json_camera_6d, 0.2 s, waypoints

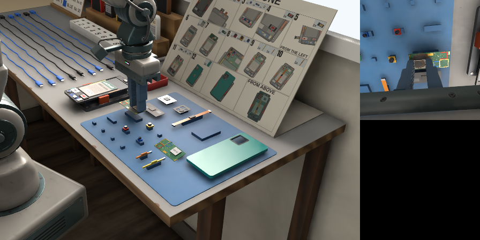R -97 -38 984, -3 86 51, -63 -42 66, 19. Camera 509, 3 -86 -50
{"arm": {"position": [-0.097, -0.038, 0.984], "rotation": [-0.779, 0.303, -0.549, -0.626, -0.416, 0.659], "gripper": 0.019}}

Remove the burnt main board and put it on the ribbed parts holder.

{"arm": {"position": [-0.095, -0.033, 0.983], "rotation": [-0.779, 0.303, -0.549, -0.626, -0.413, 0.661], "gripper": 0.000}}
